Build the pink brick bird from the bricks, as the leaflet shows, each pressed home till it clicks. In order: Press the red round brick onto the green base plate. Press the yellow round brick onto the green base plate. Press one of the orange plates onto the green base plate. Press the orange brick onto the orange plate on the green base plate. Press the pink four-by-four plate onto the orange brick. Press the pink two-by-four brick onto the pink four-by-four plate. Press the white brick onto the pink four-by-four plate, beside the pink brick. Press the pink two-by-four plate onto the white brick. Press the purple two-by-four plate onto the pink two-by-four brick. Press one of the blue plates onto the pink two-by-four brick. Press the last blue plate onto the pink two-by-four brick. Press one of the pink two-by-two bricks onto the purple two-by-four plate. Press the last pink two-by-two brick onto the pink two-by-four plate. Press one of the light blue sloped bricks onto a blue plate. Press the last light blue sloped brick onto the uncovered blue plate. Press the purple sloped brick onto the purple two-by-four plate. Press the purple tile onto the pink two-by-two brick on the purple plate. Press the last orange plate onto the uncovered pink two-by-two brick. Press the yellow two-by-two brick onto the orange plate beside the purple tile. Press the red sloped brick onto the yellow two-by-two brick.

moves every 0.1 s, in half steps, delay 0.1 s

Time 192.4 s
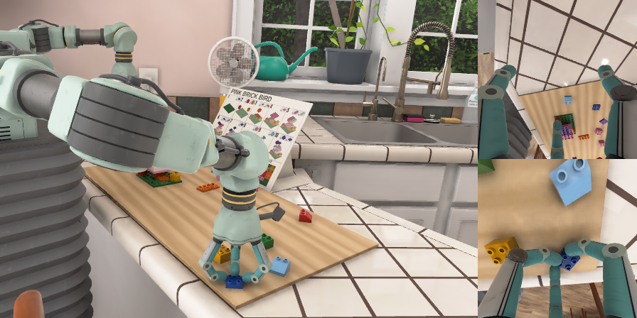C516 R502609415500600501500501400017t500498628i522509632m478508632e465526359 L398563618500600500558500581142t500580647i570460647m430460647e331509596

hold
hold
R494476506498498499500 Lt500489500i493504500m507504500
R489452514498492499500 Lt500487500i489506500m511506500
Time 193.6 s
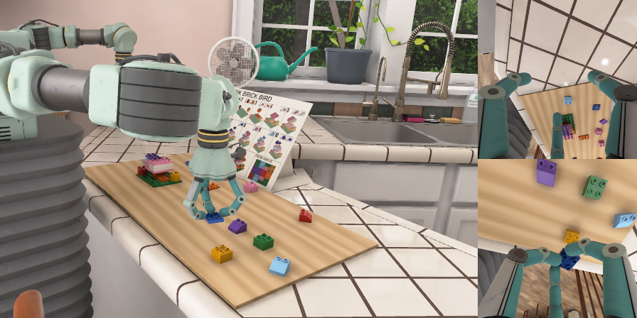C516 R486586444501600500546500411017t500498628i522509632m478508632e477518374 L398563618500600500558500581091t500559647i544475647m457475647e331509595

R427460624501438503500 Lt500491500i490506494m510506493
R426464626502438501500 Lt500491499i490506490m510506489
R426468626502438501500e548454653 Lt500492500i490506488m508504491
R426472626502438501500e539458652 Lt500488494i496502494m504502494
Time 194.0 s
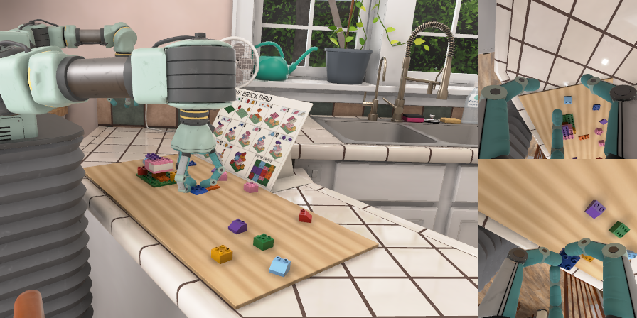C516 R474581464500600500574500433017t500498628i522509632m478508632e487512396 L398563618500600500558500581063t500548646i531482637m470483637e331508595

R426474626502438501500 Lt500488491i497502496m503502496
R426476626502438501500 Lt500488488
R426480626502438501500 Lt500491494i497502497m503502498
R424482625502438501500 Lt500493500i491505495m509505495
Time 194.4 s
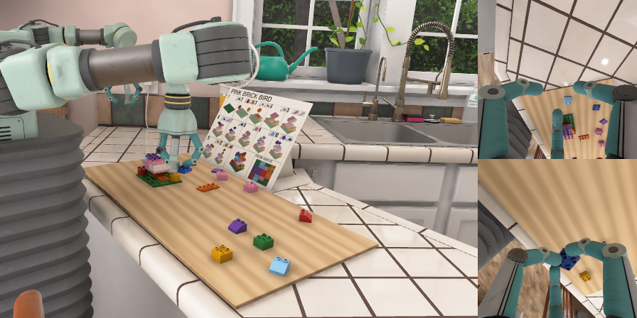C516 R462577485500600500593500462017t500498628i522509632m478508632e491506421 L398563618500600500558500581048t500532635i528484633m473484633e331508595

R426486626502438501500 Lt500502502i500500499m500499500
R426490626502438501500 Lt500501497i501499501m498499501
R426494626502438501500 Lt500502497i504497502
R427498624503438499500
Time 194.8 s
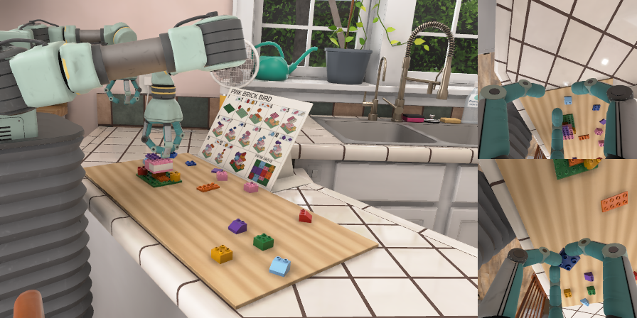C516 R451576506499600500600501496017t500498628i522509632m478508632e487503447 L398563618500600500558500581046t500532634i526485632m474485632e331508595

R427502624503438499500 Lt500500498m499499500
R427506624503438499500 Lt500499499
R427516624502438501500
R429526621502440501500
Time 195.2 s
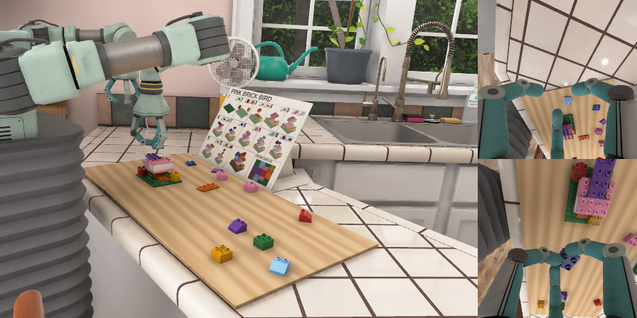C516 R439577527499600500595501531017t500498628i522509632m478508632e478502469 L398563618500600500558500581047t500532633i527484632m473484633e331508595

R436542609503444499500
R444554592503452499500
R462556563503466499500
R478550536
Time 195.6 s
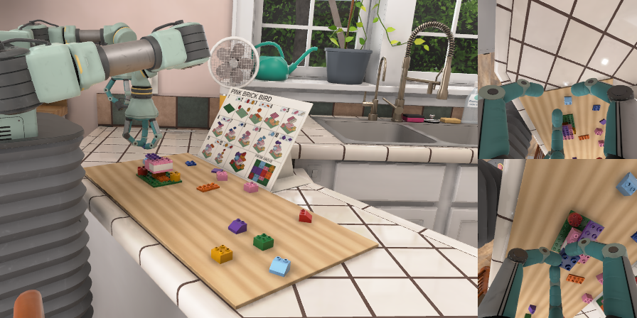C516 R429585543499600500583501556017t500498628i522509632m478508632e467508486 L398563618500600500558500581047t500531633i527484632m473484633e331508595

R492532514
hold
hold
hold
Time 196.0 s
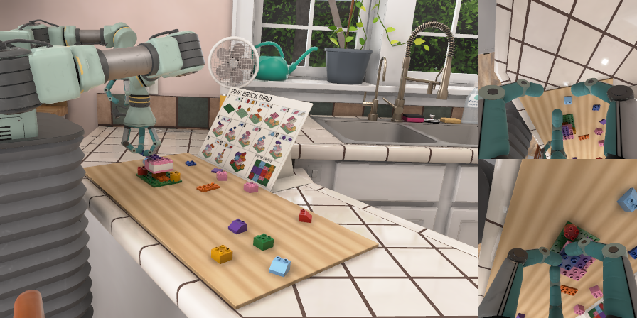C516 R428589545499600501581500559017t500498628i522509632m478508632e466511488 L398563618500600500559500581047t500531633i527484632m473484633e331508595

hold
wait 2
R501498494
hold
hold
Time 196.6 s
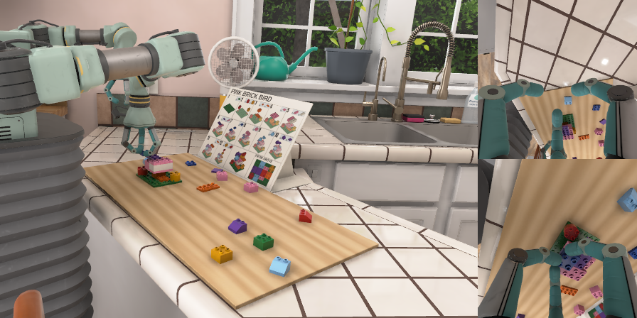C516 R428589545499600501581500559017t500498628i522509632m478508632e466511487 L398563618500600500558500581047t500531633i527484632m473484633e331508595

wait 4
R500496496500498500500
hold
hold
R499498497
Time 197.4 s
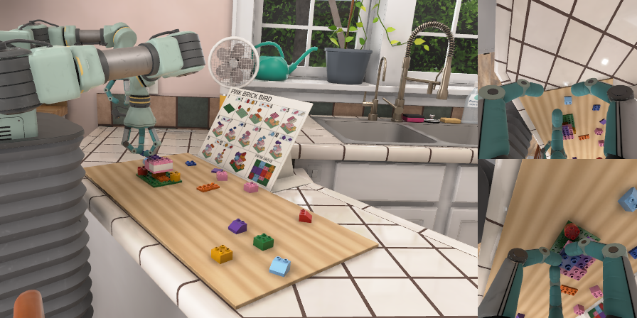C516 R429589545499600501580500559017t500498628i522509632m478508632e466511487 L398563618500600500558500581047t500531633i527484632m473484633e331508595

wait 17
R499506497498502499500
R502512497498502496500
R502520497
R501518498
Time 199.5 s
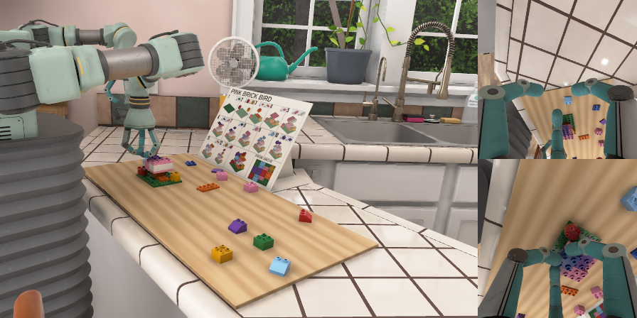C516 R429591545500600499581500559017t500498628i522509632m478508632e465511488 L398563618500600500558500581047t500531633i527484632m473484633e331508595

R501514498
R502508497
R503506495
R503504495
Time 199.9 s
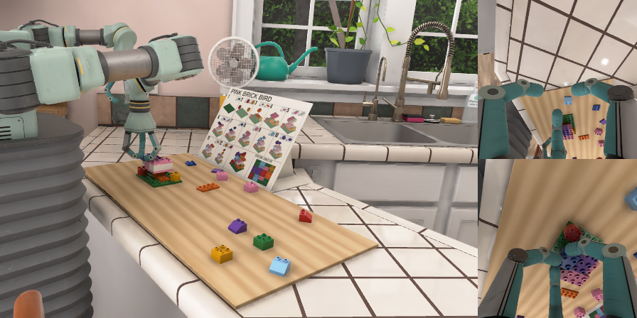C516 R429593545501600499581500559017t500498628i522509632m478508632e465513489 L398563618500600500558500581047t500531633i527484632m473484633e331508595

R500504496
hold
hold
hold
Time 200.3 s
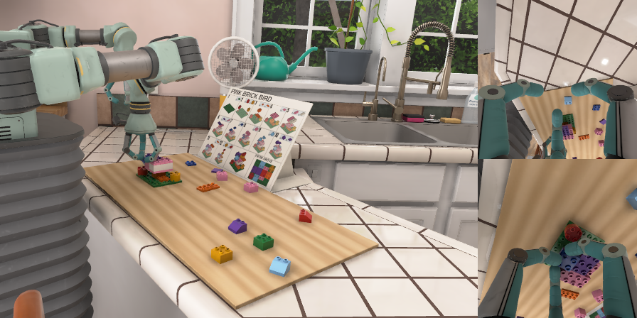C516 R429594545501600499581500559017t500498628i522508632m478508632e465513488 L398563618500600500558500581047t500531633i527484632m473484633e331508595

hold
hold
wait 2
R499494497499498506500
R501490498498498511500
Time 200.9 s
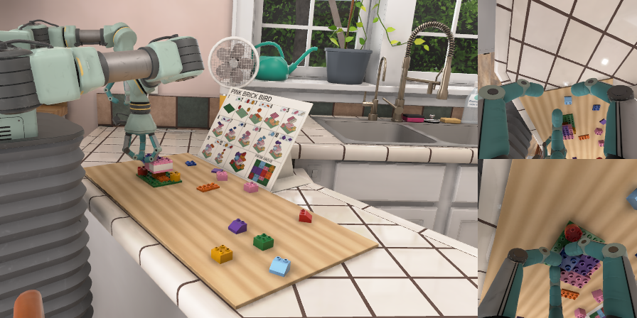C516 R429594545501600499581500559017t500498628i522508632m478508632e465513488 L398563618500600500558500581047t500531633i527484632m473484633e331508595

hold
R501494498
R499498497
R499502497
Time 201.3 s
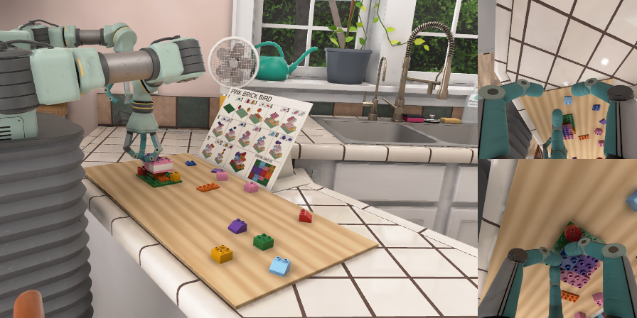C516 R429593545496600498580504559017t500498628i522508632m478508632e466514488 L398563618500600500558500581047t500531633i527484632m473484633e331508595

hold
R499502497
hold
hold
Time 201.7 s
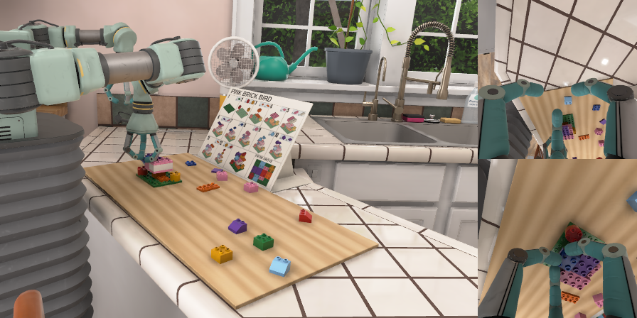C516 R429594545496600499580504559017t500498628i522508632m478508632e466515488 L398563618500600500558500581047t500531633i527484632m473484633e331508595

hold
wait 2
Rt500498501i491498495m509498495
Rt500489504i495500498m505500498
Rt500480504i500503500m500503500
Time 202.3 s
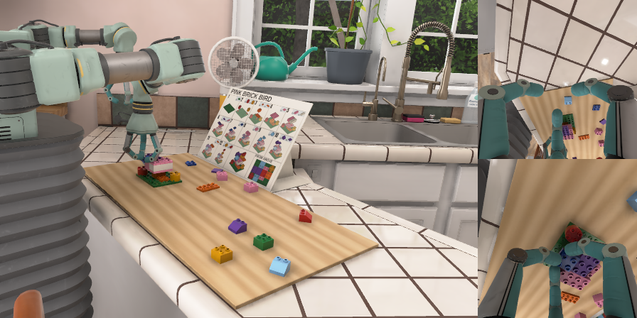C516 R429594545496600499580504559019t500495629i522508632m478507632e466515488 L398563618500600500558500581047t500531633i527484632m473484633e331508595

Rt500480504i502504501m498504501
Rt500485502i502505501m498505501
Ri501504500m499505501
Rt500497500i500502500m500505501
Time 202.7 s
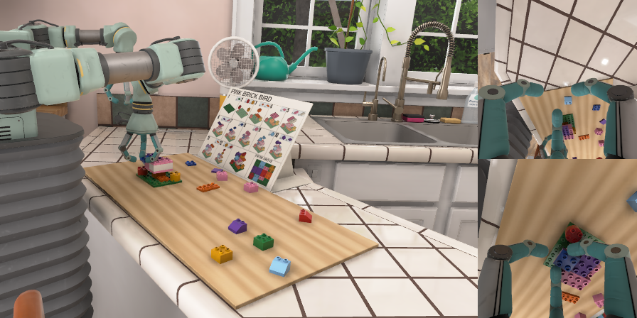C516 R429594545496600499580504559036t500474633i523513633m477511632e466515488 L398563618500600500558500581047t500531633i527484632m473484633e331508595

Rm500505501
R499498495
R497498493
R494496491
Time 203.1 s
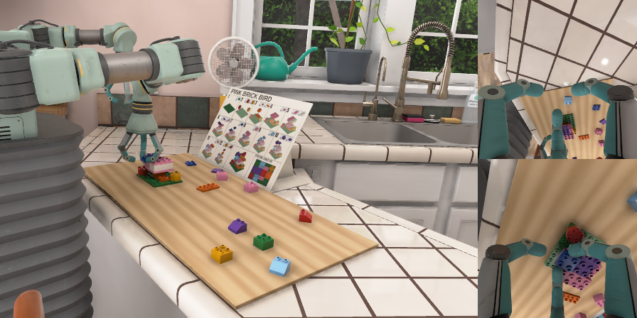C516 R429594545496600499580504559038t500473633i523514633m477514632e466514488 L398563618500600500558500581047t500531633i527484632m473484633e331508595

R492494490
R490492489
R489488491m500499500
R491484492m500498500
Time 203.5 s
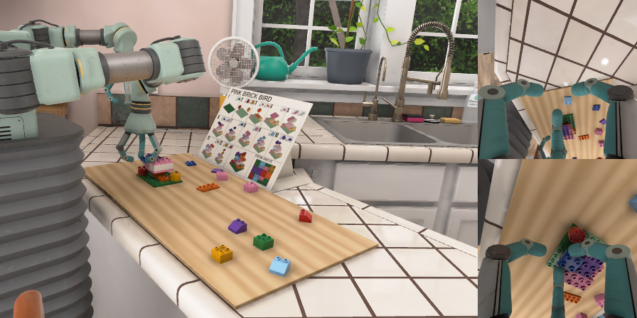C516 R428593544496600499580504559038t500473633i523514633m477516633e466514487 L398563618500600500559500581047t500531633i527484632m473484633e331508595

R494480494
R499476495
R500472496m500499500
R500474496
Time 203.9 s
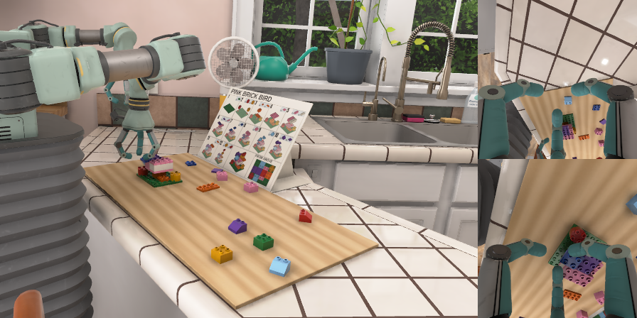C516 R427590543496600499580504559038t500473633i523514633m477514633e466512487 L398563618500600500558500581047t500531633i527484632m473484633e331508595

hold
hold
hold
hold
R504496500t500508500i493496500m508496500
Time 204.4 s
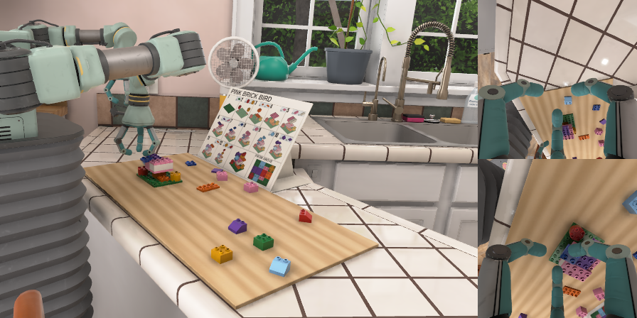C516 R427588543496600499580504559038t500473633i523514633m477513633e466510487 L398563618500600500558500581047t500531633i527484632m473484633e331508595

R511496505t500512500i490494500m511494500
R522498513498500499500t500511500i490494500
R531500519t500502498i496497497m505497497
R534504521t500499500i498498500m503498500
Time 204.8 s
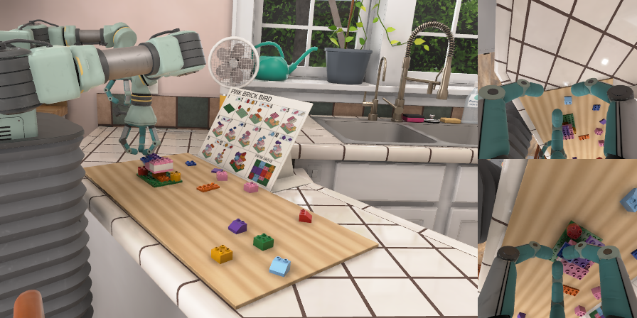C516 R430588545496600498580504559015t500484632i514508632m487508633e466510487 L398563618500600500558500581047t500531633i527484632m473484633e331508595

R532508517t500499499i497498498m504498498
R523510512t500506497i491495495m509494495
R513510506t500501500i499500500m501499500
R503512502t500504499i496498498m504497498
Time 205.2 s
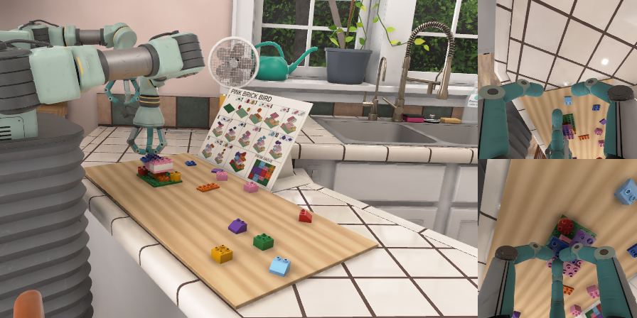C516 R434590548496600497580504559005t500486630i508505629m493504629e466512488 L398563618500600500558500581047t500531633i527484632m473484633e331508595

R501514498t500500502i504502503m495503503
R501516498
R501516498i503502503
R501514498
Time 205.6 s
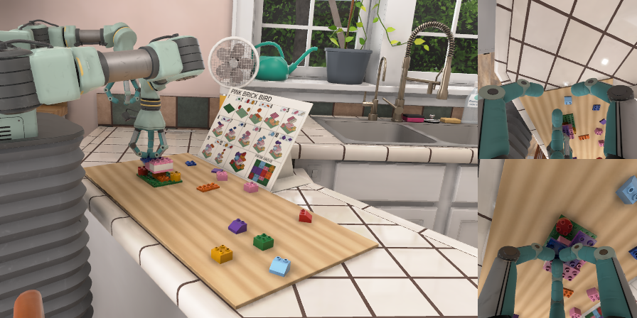C516 R434592548496600498580504559010t500487632i511506631m489506631e466513488 L398563618500600500558500581047t500531633i527484632m473484633e331508595

R501514498
Rt500499501i502501502m499501502
hold
R500504496m499502502
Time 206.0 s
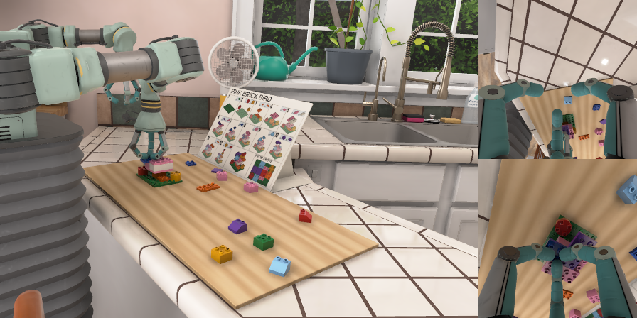C516 R434593549497600498580504559010t500486632i511506631m489506631e465514488 L398563618500600500558500581047t500531633i527484632m473484633e331508595

R499498495m498502503
R499492495i503502503
R499486495m498503503
R499486495i503502503
Ri501501501
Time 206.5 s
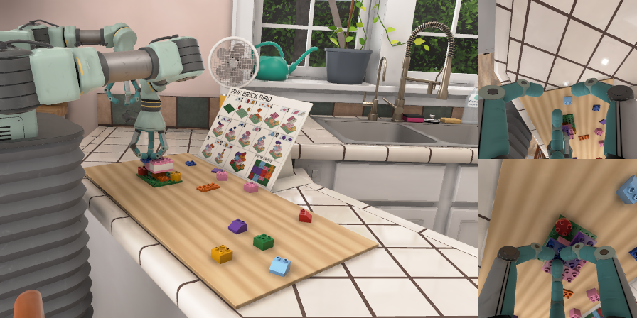C516 R434592548497600498580504559013t500486633i513507634m487508634e466513488 L398563618500600500559500581047t500531633i527484632m473484633e331508595

Ri499500499m500499499
Rm501499499
Ri499499499
Ri499499499m501499499
R499488497
R499474497
